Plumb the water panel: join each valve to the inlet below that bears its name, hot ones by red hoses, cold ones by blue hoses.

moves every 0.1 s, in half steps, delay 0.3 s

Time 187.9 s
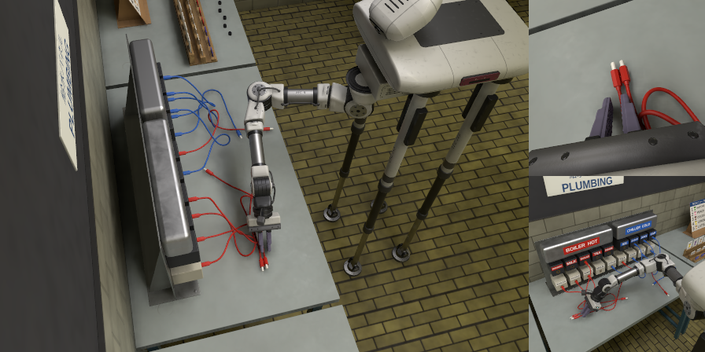C555 R514909452510576436401500484015e504848578

R534506493502480499500
R532508489501480497500
R522508491501486497500
hold
hold
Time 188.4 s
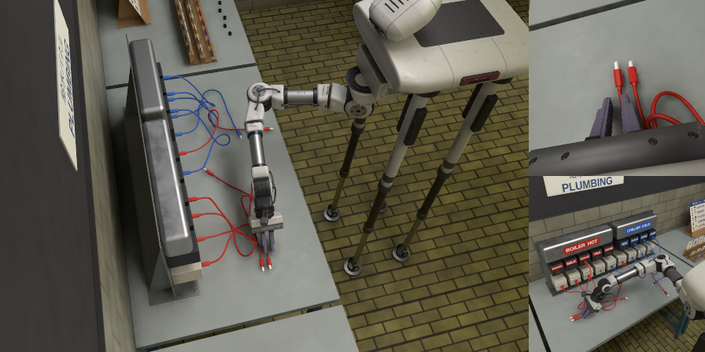C555 R519909451518576438404499471020e504850577

hold
hold
hold
R501500497
R500494494
R492494484
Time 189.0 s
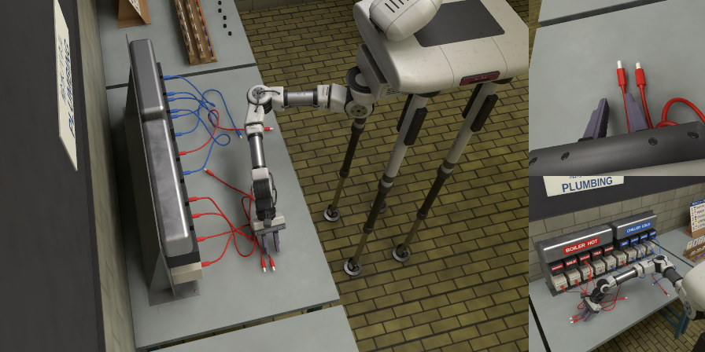C555 R520909451520576439405500469027e504850576

R489496478
R491500484
hold
hold
hold
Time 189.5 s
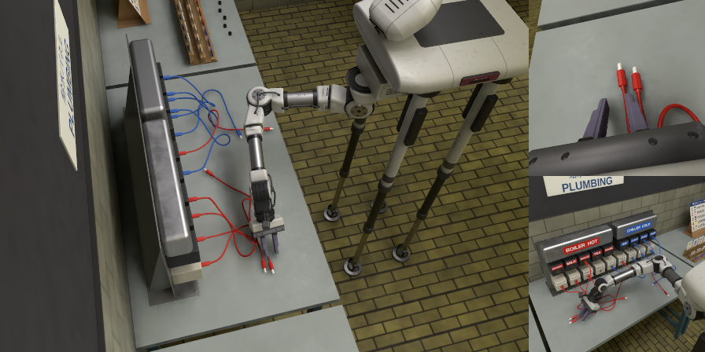C555 R519908447521577439405500468027e504850573

R492502496500504500500
R484504495500506500500
R482504496500506500500
R487504498500506500500
R502504499
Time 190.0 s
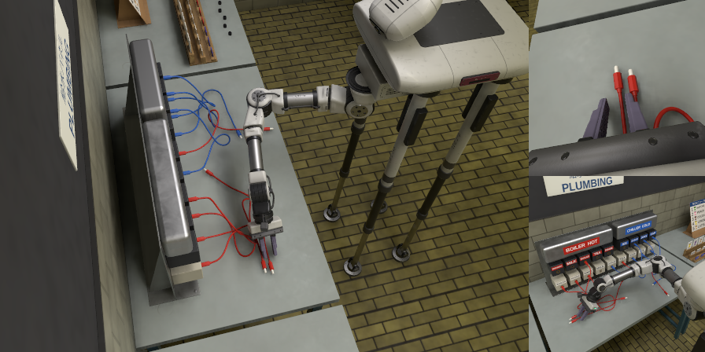C555 R516909446519577439404500471027e504850572

R513502502
R513502502
R504500501
hold
hold
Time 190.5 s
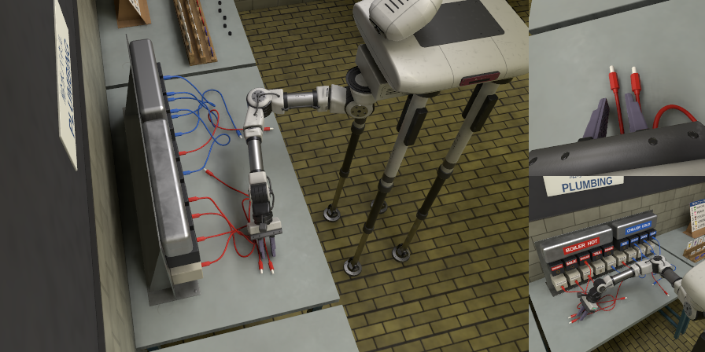C555 R517910447518577438404500473027e504850572

R500500494500502500500
R502500487501504502500
R505502477501504502500
R506504473500504500500
R507504470
R508502472
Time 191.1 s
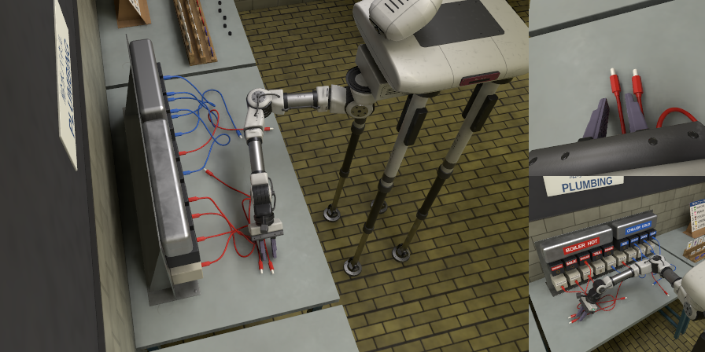C555 R518910444516577438403500475027e504849570

R506500479
R502502487
R502502493
R501500497
hold
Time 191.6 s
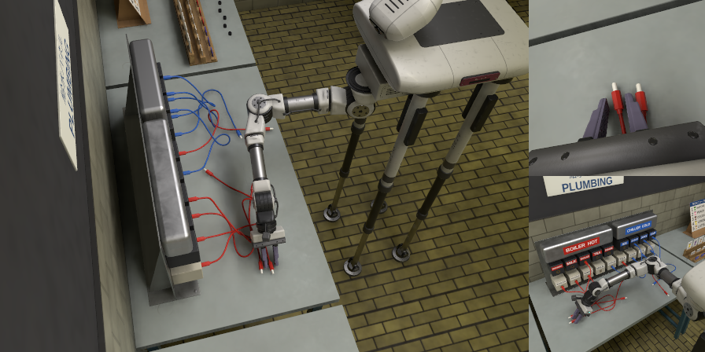C555 R519910438516577438403500476027e504850564

hold
R500500500500500500474
hold
hold
hold
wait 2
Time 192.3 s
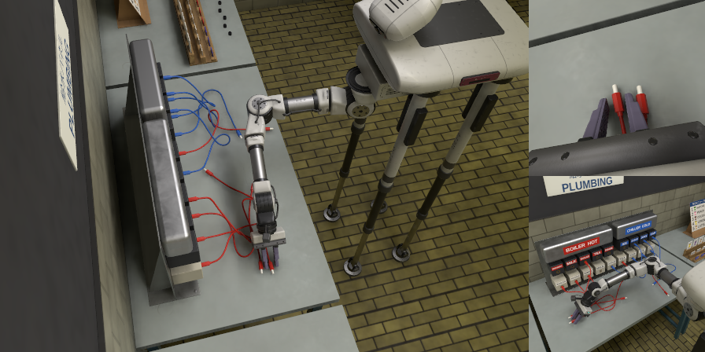C555 R519910438516577438403500476017e504850563

R500496500
R502476506498504501500
R508452516498512501500
R519440538500522500500
R530438560500532500500
R536446579499536498500
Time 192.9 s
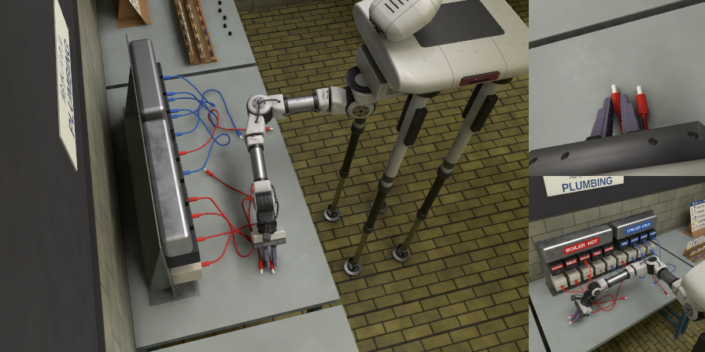C555 R520906439513576437402500480013e504846565

R540454588497536499500
R540460594499536498500
R534464596499536498500e511482570
R522468592500538500500e511486564
R507474586500540500500e512488555
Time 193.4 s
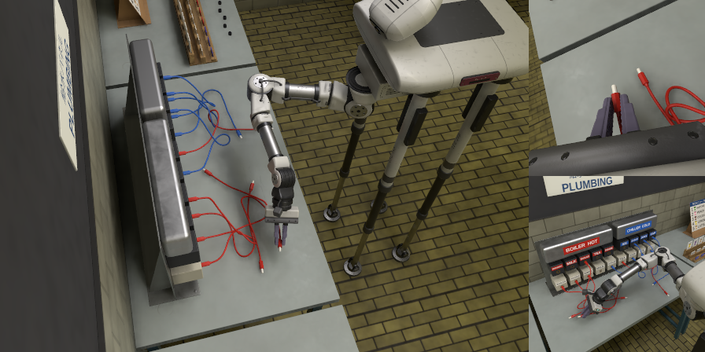C555 R528893457495576435400499506013e504835582

R483480571500540500500e511488547
R462484559499540498500
R440492549500540500500
R423498547500540500500
R405504544500538500500
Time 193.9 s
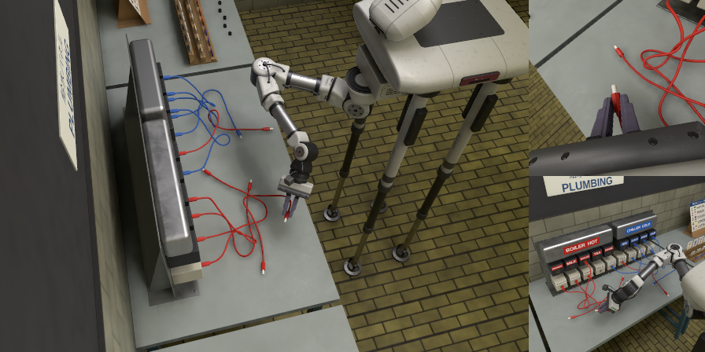C555 R529886478474575440408500540013e507832597

R394506543500538500500e513502538
R390510543501536502500e511502534
R389512541501534502500e509504528
R388512537501532502500e506508519
R387512533498532501500e504508511
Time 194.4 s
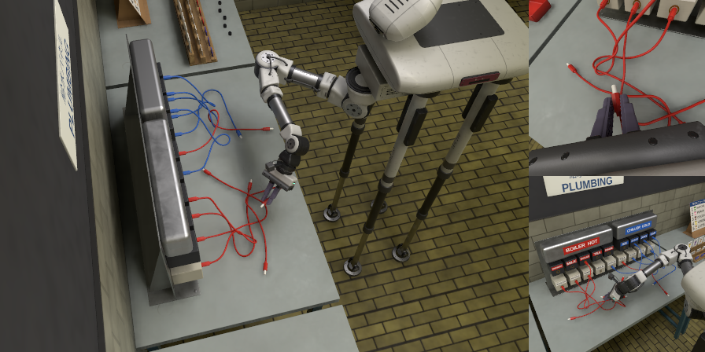C555 R507886490455575452427500568013e510833606

R388516531498532501500
R389516528501532502500
R396514522501532502500
R404514517501532502500
R419514510501528502500
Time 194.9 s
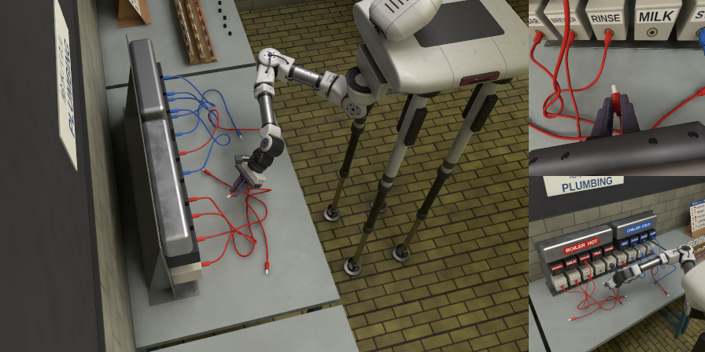C555 R478890498443575466450500586013e511836608

R434512503501524502500
R451510497
R463508495500506500500
R480504496
hold
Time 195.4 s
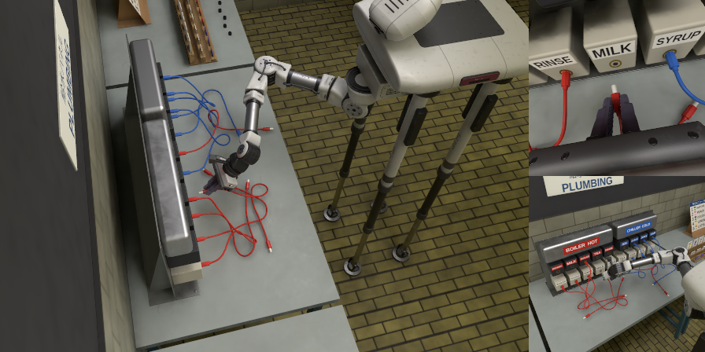C555 R456893501435574482473499596013e508840600

hold
hold
hold
hold
R491500497499502503500e498496494
R482502496499504503500
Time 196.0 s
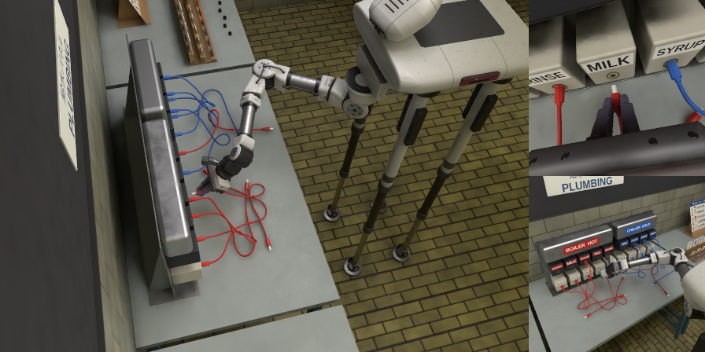C555 R452894500435574483474500596013e508840599

R479502494
R484502495500502500500
R486502496
R488502496
R486502496
R482502496
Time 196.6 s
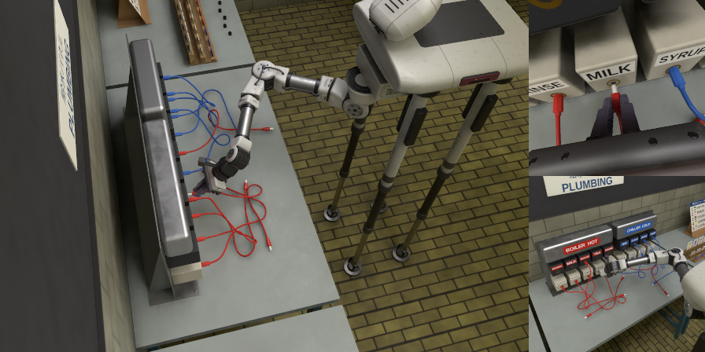C555 R448895499434574484476500597013e507840597

R484502497
R486502496
hold
hold
hold
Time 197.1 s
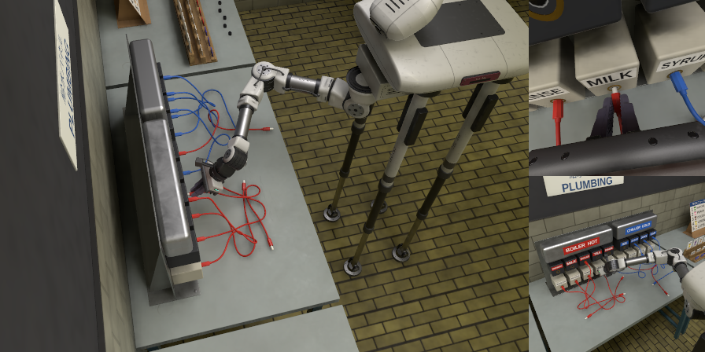C555 R446894499435574484476500597013e507840596

hold
hold
R488504496
R484504495
R479504494
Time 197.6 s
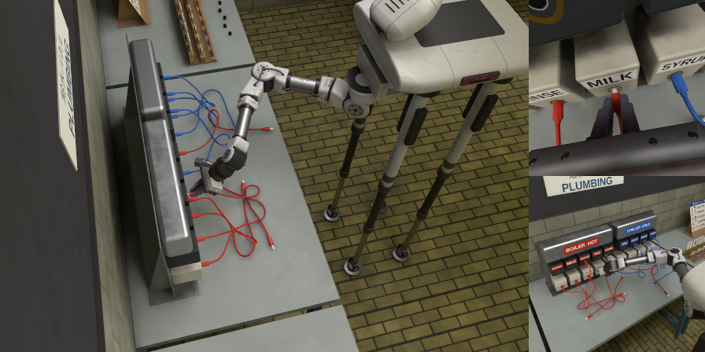C555 R446894499435574484476500597013e506840595

R477504493
R472504492
R468504492
R463504491
R461504490
